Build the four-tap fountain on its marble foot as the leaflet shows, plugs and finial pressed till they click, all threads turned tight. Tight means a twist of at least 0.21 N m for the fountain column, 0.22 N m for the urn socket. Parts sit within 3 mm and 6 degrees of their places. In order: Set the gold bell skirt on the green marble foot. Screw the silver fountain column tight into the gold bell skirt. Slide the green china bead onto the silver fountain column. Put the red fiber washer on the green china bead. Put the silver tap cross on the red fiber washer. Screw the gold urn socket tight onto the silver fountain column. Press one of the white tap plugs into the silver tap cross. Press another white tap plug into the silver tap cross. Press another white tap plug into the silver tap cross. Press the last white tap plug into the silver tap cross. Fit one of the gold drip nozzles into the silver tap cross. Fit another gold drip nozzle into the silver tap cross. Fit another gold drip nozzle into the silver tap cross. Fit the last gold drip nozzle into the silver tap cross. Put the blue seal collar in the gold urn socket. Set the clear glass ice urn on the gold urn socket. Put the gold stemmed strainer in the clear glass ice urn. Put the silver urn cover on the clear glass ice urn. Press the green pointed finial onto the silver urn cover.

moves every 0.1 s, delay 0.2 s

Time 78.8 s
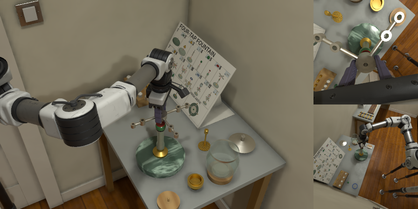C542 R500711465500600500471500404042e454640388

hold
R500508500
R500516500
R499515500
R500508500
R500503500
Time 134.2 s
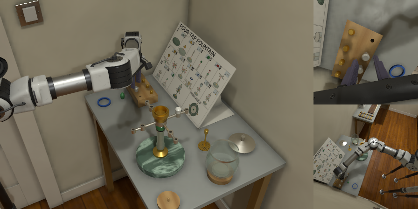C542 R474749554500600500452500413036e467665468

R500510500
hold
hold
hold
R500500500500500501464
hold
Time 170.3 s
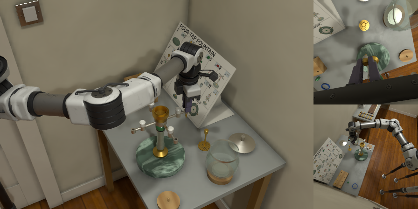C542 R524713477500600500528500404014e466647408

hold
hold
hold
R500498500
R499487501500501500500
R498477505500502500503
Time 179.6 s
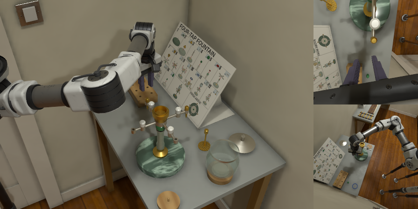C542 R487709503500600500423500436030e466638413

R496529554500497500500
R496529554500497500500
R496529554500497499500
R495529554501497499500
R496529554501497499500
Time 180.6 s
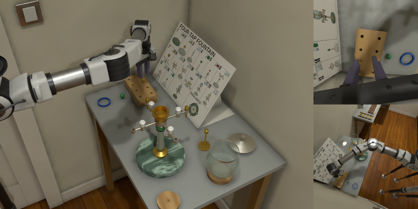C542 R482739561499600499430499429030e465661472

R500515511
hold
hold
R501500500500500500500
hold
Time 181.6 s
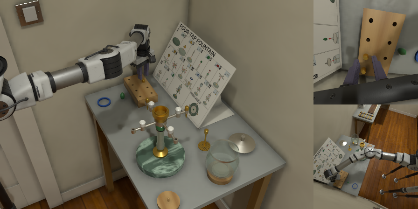C542 R482750570500600500430500428030e458670486

R500509500
R500503500
hold
hold
hold
R500500500500500500470
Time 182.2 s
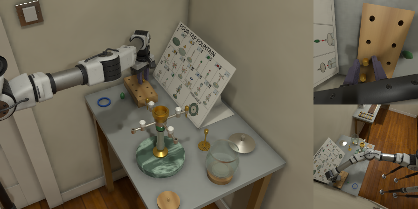C542 R482756571500600500430500428030e456674487

hold
hold
hold
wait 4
R500489500
R500477500
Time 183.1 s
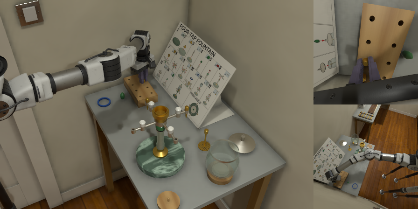C542 R482756571500600500430500428014e456674487

R501468499500499500500
R500466495
R498469481500496500500
R498474464500493500500
R497476450500490501500
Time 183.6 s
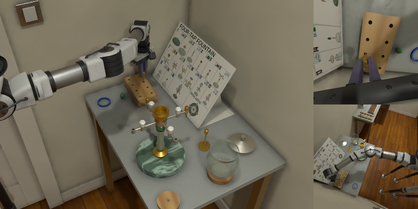C542 R482742569500600500432500427014e459667484

R496476442499488501500
R496477439499486501500
R496477438499484501500
R496477437500482501500
R496476438500481501500e500484435
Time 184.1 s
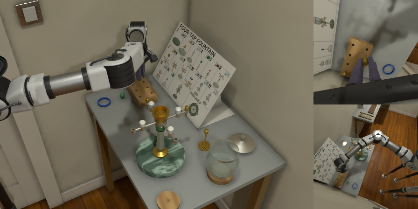C542 R480729540501600500449501414014e470654455

R495477438499481501500e496488438
R495477438499481501500e490485438
R496477437499481501500e485485439
R496476437499481501500e480487439
R496476438499482501500e476490440
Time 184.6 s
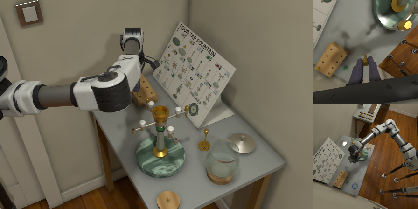C542 R478716507500600500481501402014e469645421

R496477438500483500500
R496477437500483500500
R496477438499485501500
R496479442499487501500
R496483449500490501500
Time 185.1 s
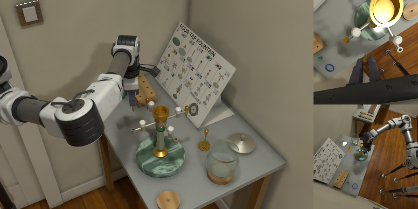C542 R476704473501600501513500401014e455639389

R497493461500493501500
R499502473499495500500
R500504486
hold
hold
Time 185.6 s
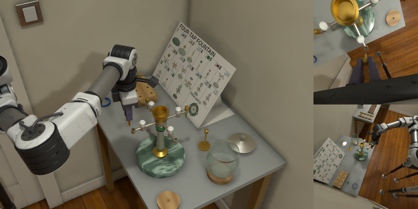C542 R474699452500600500528500404014e438639370

hold
R506505502
R510509504
R508510503
R503509501501500500500
R500510500
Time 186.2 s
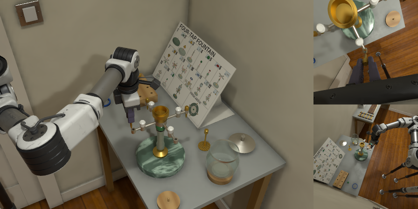C542 R476701453500600500528500404014e439641370

R500513500
R500518500
R500521500
R500516500e503512500
R500509500e502508500
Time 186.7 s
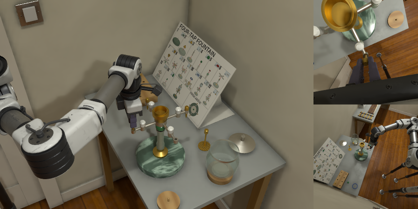C542 R477708453500600500528500404014e440644370

hold
R500501500
hold
hold
R500500500500500500513
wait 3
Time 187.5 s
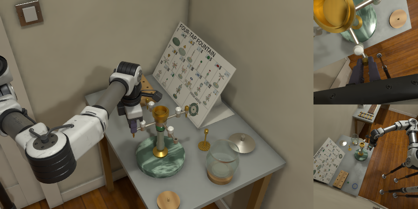C542 R477713453500600500528500404014e441647370

hold
hold
R500493501
R500480502500501500500
R500476514500504500503
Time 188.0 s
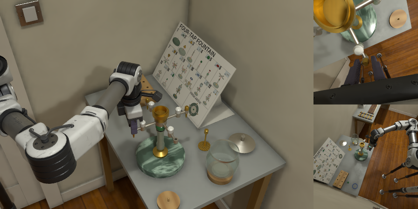C542 R477713453500600500528500404027e441647370

R500484534500507501500
R501498551499511501500
R501511560499514501500
R500518563500516501500
R500521564501518502500
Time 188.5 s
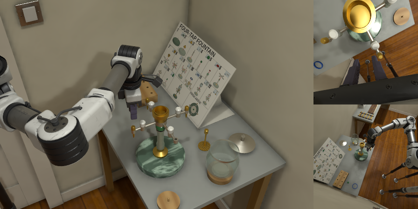C542 R477706466499600500517500402030e449642380

R500522564501520502500
R500522564501521502500
R500522564501522501500
R501522564501523501500e516519560
R501522564501523501500e511519559
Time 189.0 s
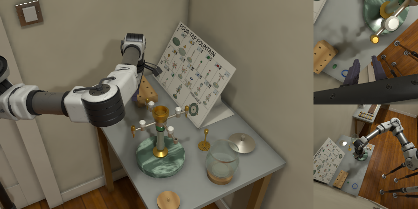C542 R477716500495600501483500401030e467645411

R501523564502522502500
R501522564502522501500
R501522564502522501500
R501522564502521501500
R501523563502519501500
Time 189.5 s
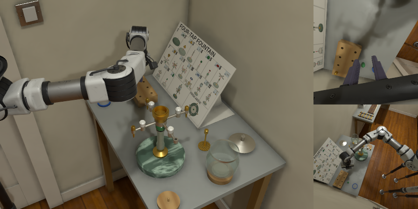C542 R477728534493600504444499417030e472654444

R501523563502518500500
R501523563502516500500
R501523554502513500500
R500524540501509500500
R500519524501505499500
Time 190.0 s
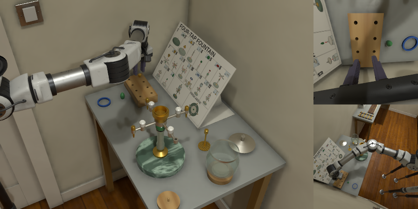C542 R477740569493599509419499441030e463665477

R500510510501502499500
hold
hold
hold
R501509501
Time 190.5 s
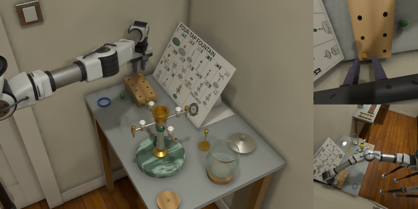C542 R477747581494599510414500448030e454671490

R501518501
R501521500501500500500
R501516500
R501509499
R500503500
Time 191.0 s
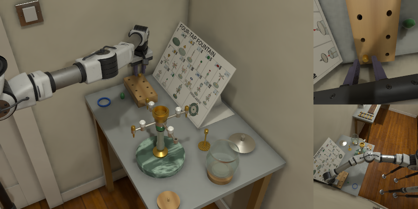C542 R477753581494599511414500448030e453675491

hold
hold
R500501500500500500470
hold
hold
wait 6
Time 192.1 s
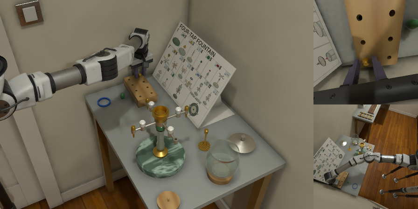C542 R477755581494599511414500448027e453676491

hold
hold
hold
R501490500
R501479500
R500469500
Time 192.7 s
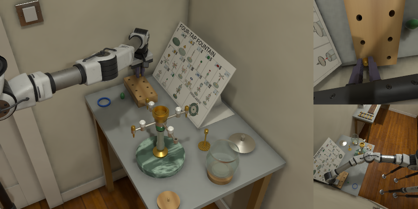C542 R477755581494599511414500448014e453676491

R500465497
R504462486
R508463472
R511465459
R512468450
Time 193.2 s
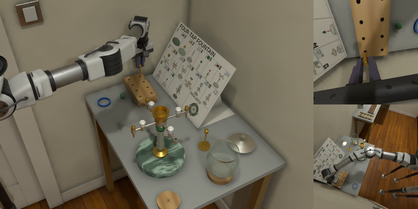C542 R478738577494599511414501448014e458666486

R513472445
R514475443
R514476443
R513476443
R513476443e503487446
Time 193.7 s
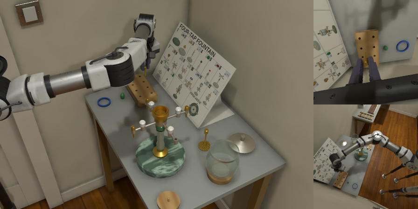C542 R485722549494599512414501448014e469654458

R514476443e500489449
R514476443
R514476443
R514476443
R513476443
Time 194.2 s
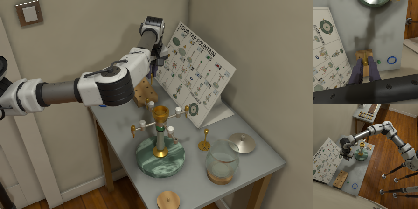C542 R493709519494599511414501448014e470646428

R513476443
R514475444
R514476444499500501500
R513476443e481494465
R513477443e480497466
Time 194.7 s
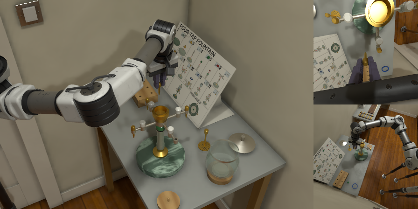C542 R500696488494599511414501448014e463639404

R514479443
R514486442
R513496443
R511513453
R509527465
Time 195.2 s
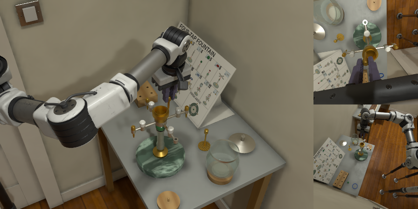C542 R508686457494599511414500448014e452637386

R505533480
R502529492
R501517498
R500506499
hold
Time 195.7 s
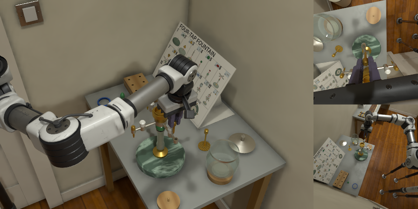C542 R511699444493599511415500448014e448644378

hold
R504503497
R507507494
R506510495
R502510499
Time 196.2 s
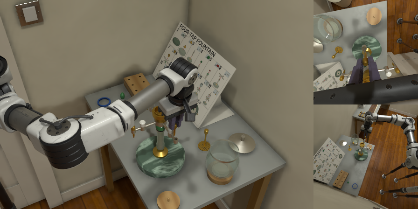C542 R512700443494599511414500448014e448645377

R500510500
R500512500
R500517500
R500521500
R500517500
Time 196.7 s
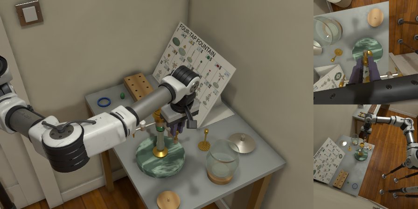C542 R513706442494599511414500448014e448647377

R500509500
R500504500
hold
hold
R500500500500500500513
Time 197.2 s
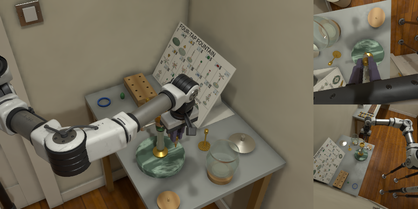C542 R513713442494599511414500448014e449651377

hold
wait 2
R500497500
R500485500
R498471502500499500540
R491459512500498500540e499481504
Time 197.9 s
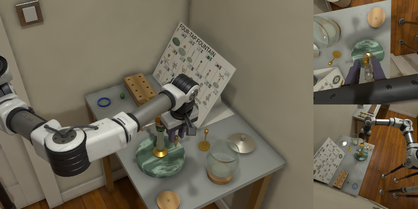C542 R513712442494599511414500448027e448650377

R482456525499496500535e501478508
R472470539499494499500e504484510
R466490548499494499500
R463506552499493500500
R463515552499492500500
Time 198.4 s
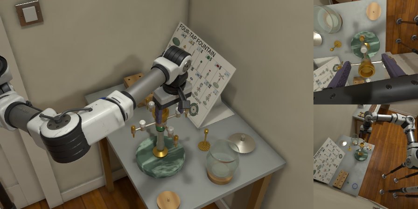C542 R505694452494599509417501443076e449641380

R463519552499492499500
R463519552499492499500
R463520551499491499500
R463520551499491499500
R463520551500491499500e521509541
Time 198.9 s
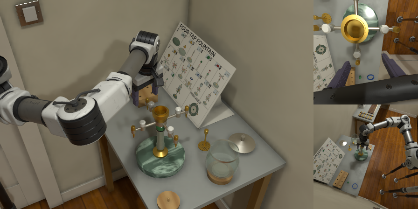C542 R485701480495600506426500432076e457640392

R463520551500491499500
R463521551499491499500
R463520551499491499500
R464521551500491499500
R464522550500491499500
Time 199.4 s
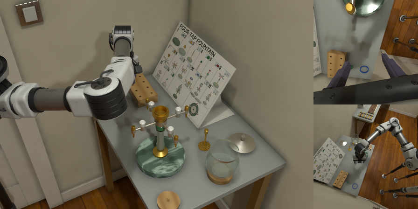C542 R465712507496600503439500421076e468643416

R465527548499492498500
R467533546500492498500
R471541540500492499500
R476549533500493499500
R482556525500494499500e494536537
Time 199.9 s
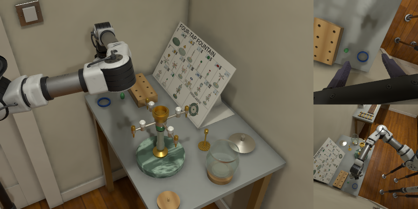C542 R446726533498600501452500412076e471649448

R488559517500495499500
R494552509500496499500
R498540504501497499500
R500522501
R501507499
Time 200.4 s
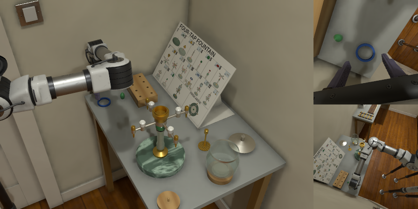C542 R437755546500600499462499407076e467666467

hold
hold
R500507500
R500513500
R499515500
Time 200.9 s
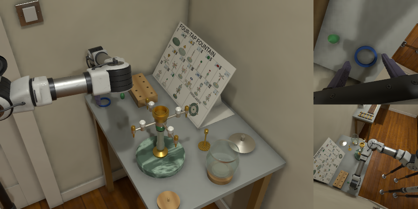C542 R437760546500600500463500407076e467669467

R499512500
R500507500
R500504500
R500502500
hold
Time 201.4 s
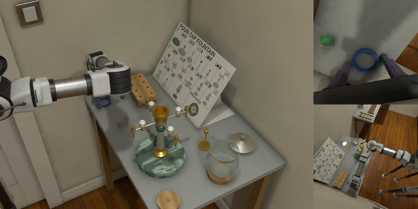C542 R437766546500600500463500407076e466672468

hold
R500501500500500500460
R500501500500500500460
R500501500500500500460
hold
R500502500500500500460
R500502500500500500490
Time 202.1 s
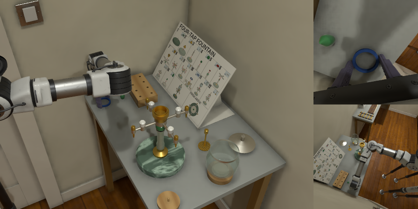C542 R437766546500600501463500407060e466673468

R500502500500500500490
R500502500500500500490
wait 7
R500491500
R501478499
R503463497
R505452493
R509446487
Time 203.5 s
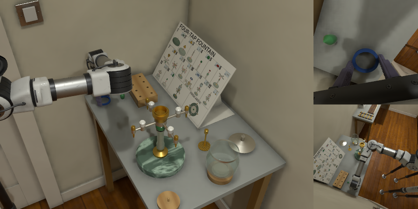C542 R437762546500600501463500407060e467670467

R514444480
R520447472
R525453465
R530461460
R533467455
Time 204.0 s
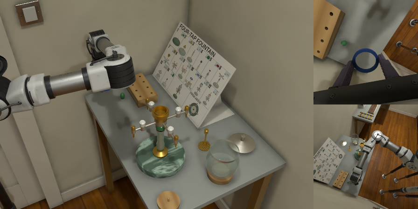C542 R443734537500600501463501407060e470653454

R534472452
R535475451
R535477451e490493447
R535477451
R535477451
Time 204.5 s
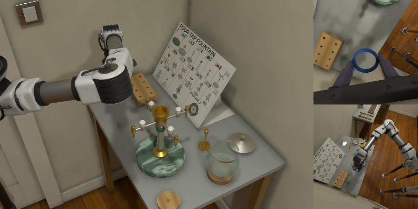C542 R460717513500600501463501407060e469642424

R535477451
R535477451
R535477452
R532479456
R528484460
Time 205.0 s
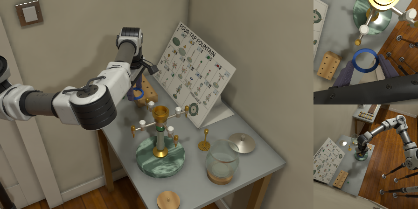C542 R480704487500600501464501407060e460638398

R521494470499500500500
R514503480
R508505490
hold
hold
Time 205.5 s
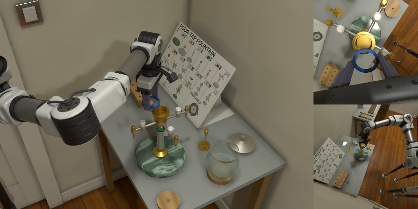C542 R493698468500600500464500407060e453637387

hold
hold
R508500497
R516501494
R516505494
R512509496e503509500
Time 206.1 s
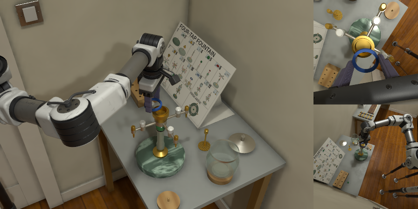C542 R495699467500600500464500407060e453638387

R507508498
R503507499
R500506499
R499505500
R500503500
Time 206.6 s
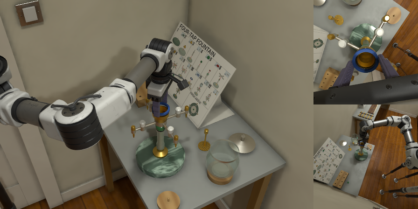C542 R500702465500600500464500407060e454641387

hold
hold
R500501500500500500513
hold
hold
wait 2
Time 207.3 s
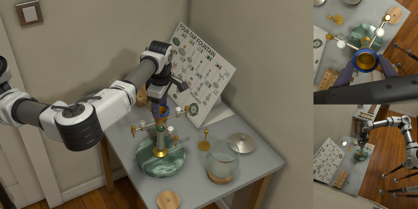C542 R500703465500600500464500407060e454642387

R500500500
R500496500
R500489500
R500485500
R500483500
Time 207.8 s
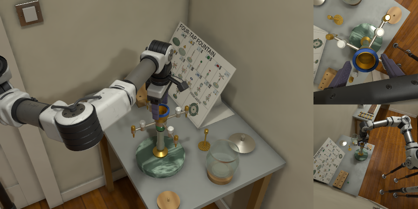C542 R500703465500600500464500407073e454641387

R500487500
R500493500
hold
hold
hold
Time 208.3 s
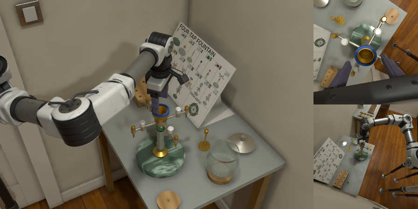C542 R500696465500600500464500407073e454638388

B502498500
B509492500
B518484500
B528475500
B535469500
B540465500
